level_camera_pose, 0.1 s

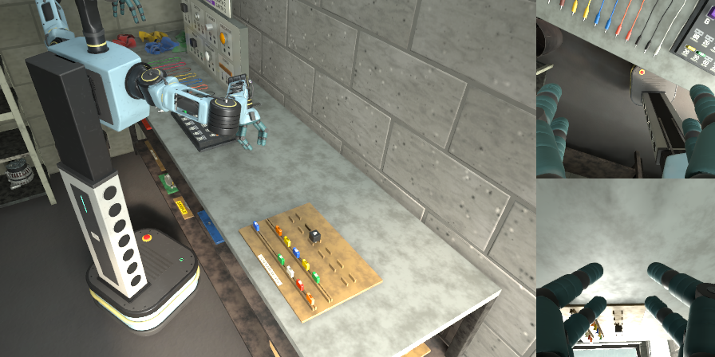R -41 866 1278, 24 90 -37, 86 -2 51, 39, tips 19 -28 131, 19 27 131, -19 27 131, -19 -27 131. L -571 567 1776, 0 100 0, 82 0 -58, 112, tips 19 66 131, 19 -66 131, -19 -66 131, -19 66 131. Base. Camera 1828, 1 63 78, 100 -1 0
R490716570524590463586498551039t500500500i500500500m500500500r500500500 L357642694500600500582500442112t500500500i500500500m500500500r500500500 B500500500

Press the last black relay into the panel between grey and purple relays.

R498717553525589462586498552039
